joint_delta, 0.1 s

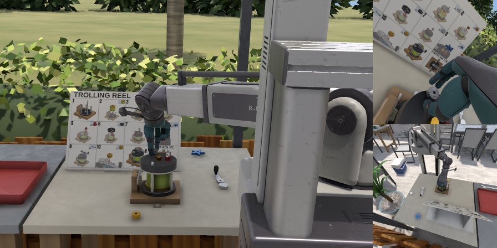R joints -50 83 115 -33 -65 64, 539 455 140, -1 -2 -100, 100 -9 -1, 32, tips 15 24 122, 24 70 123, 6 72 123, -8 30 74, -17 30 64. Torso joints 697. Base. Camera -757 324 621, 96 2 -29, 3 -100 3

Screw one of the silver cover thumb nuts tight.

R543496470640650175501t500500500i500500500m500500500r499501503l499501504 B500500500
